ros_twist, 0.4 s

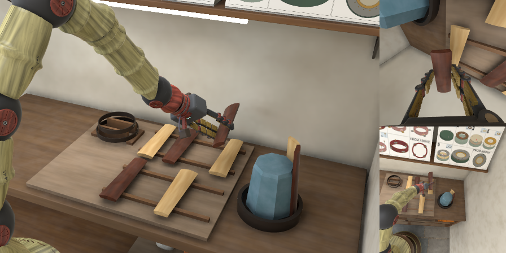R 747 3 151, 74 -19 -64, -31 76 -58, 48. Base. Camera -134 -713 839, 62 59 -52, 70 -72 1

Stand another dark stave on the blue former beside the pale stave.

twist: {linear: {x: 0.019, y: -0.070, z: 0.053}, angular: {x: -1.03, y: 0.12, z: -0.13}}
gripper: {position: 0.036}
cmd_vel: {linear: {x: 0.000, y: 0.000}, angular: {z: 0.000}}
